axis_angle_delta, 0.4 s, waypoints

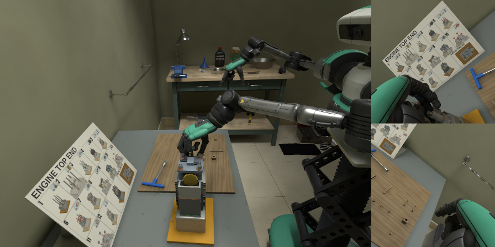R 511 -241 323, 0 1 -100, 98 18 0, 69, tips 16 -10 124, 15 106 124, 6 43 74, -10 40 66, -21 39 59. L 614 274 232, 9 9 -99, -97 -23 -11, 24, tips 15 -28 124, 24 -66 125, 6 -67 125, -10 -40 66, -21 -39 59. Base. Camera 484 863 646, 22 -87 -44, -97 -23 -4

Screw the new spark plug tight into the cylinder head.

right position: 0.5 1.3 -0.2; rotation: 0.79 0.31 0.53 1.9; gripper: 6.7; thumb: -0.2 0.2 0.1; index: 0.0 -0.4 0.2; middle: 0.0 0.0 0.0; ring: 0.0 0.0 -0.1; little: 0.0 0.0 0.0
left position: 0.0 0.0 1.5; gripper: 2.4; thumb: 0.0 0.0 0.0; index: 0.0 0.0 0.0; middle: 0.0 0.0 0.0; ring: 0.0 0.0 0.0; little: 0.0 0.0 0.0
base: 0.0 0.0 0.0
